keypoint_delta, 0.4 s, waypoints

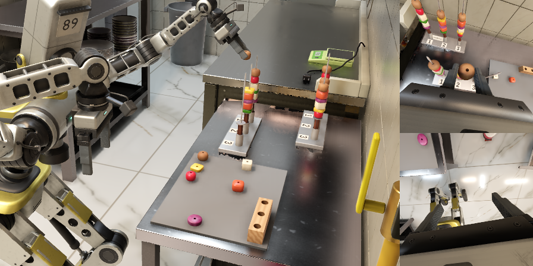R -204 536 902, 0 100 0, -14 0 -99, 110. L 179 495 1558, 68 71 -21, -29 0 -96, 35. Base. Camera 812, 2 46 89, 100 -5 0

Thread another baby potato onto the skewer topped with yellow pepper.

R501500500 L525509491501500506498500495 B500500500
